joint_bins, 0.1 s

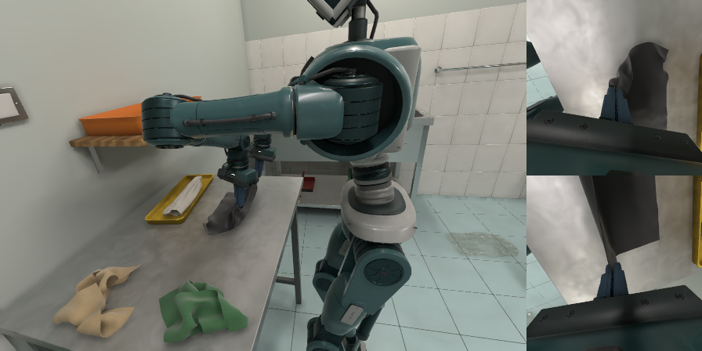R joints 79 57 -105 129 56 -72 -11, 369 -205 919, 22 0 -97, 97 -1 22, 2. L joints 91 11 -114 106 80 -71 164, 368 8 917, 8 6 -99, 92 -40 5, 2. Torso joints 472. Base. Camera 64 645 1330, 29 -86 -42, -96 -27 -10

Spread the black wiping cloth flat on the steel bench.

123 128 125 131 118 128 134 0 124 128 125 130 123 130 131 2 128 128 128 128
